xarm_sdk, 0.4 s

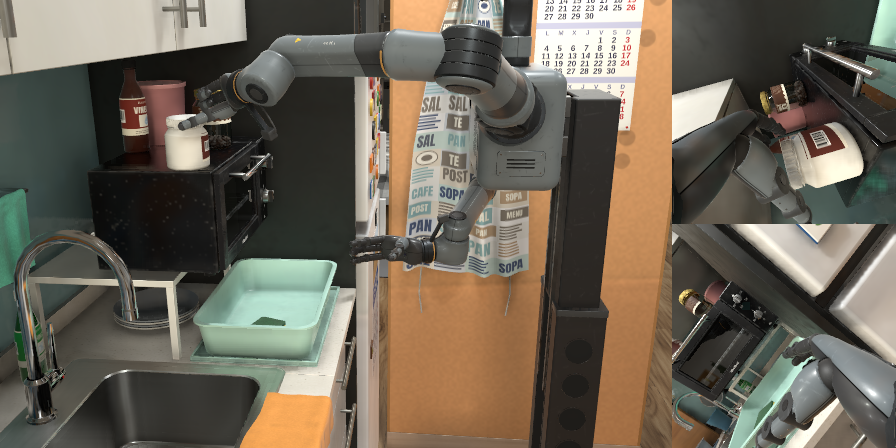R 358 -22 139, 60 80 1, 80 -60 -3, 96, tips 17 -13 122, 29 106 123, 6 107 125, -18 108 121. L 686 255 507, 92 -3 -39, -2 99 -12, 71, tips 17 13 122, 29 -105 124, 6 -44 74, -13 -40 67. Camera 252 1530 689, 12 -95 -29, -99 -12 -2
right.set_servo_cartesian([358.2, -21.5, 139.3, -74.1, -88.4, -52.5])
right.set_gripper_position(850)
right.move_thumb(17.2, -13.1, 121.7)
right.move_index(29.1, 106.4, 123.3)
right.move_middle(5.6, 107.5, 124.7)
right.move_ring(-18.0, 107.5, 121.1)
left.set_servo_cartesian([685.9, 255.2, 507.2, -163.1, 65.7, -163.6])
left.set_gripper_position(628)
left.move_thumb(16.6, 13.1, 121.8)
left.move_index(29.0, -105.0, 123.6)
left.move_middle(5.6, -43.5, 74.5)
left.move_ring(-13.1, -40.3, 66.6)

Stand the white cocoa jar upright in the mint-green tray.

right.set_servo_cartesian([357.8, -21.1, 139.5, -72.9, -88.4, -53.6])
right.move_thumb(17.4, -13.7, 121.4)
right.move_index(28.8, 106.9, 123.2)
right.move_middle(5.6, 107.8, 124.4)
right.move_ring(-17.9, 107.0, 120.9)
left.set_servo_cartesian([698.6, 255.7, 507.0, -163.1, 65.8, -163.4])
left.set_gripper_position(633)
left.move_thumb(16.5, 13.2, 121.9)
left.move_index(28.8, -105.4, 124.3)
left.move_middle(5.6, -43.6, 74.6)
left.move_ring(-13.2, -40.3, 66.7)
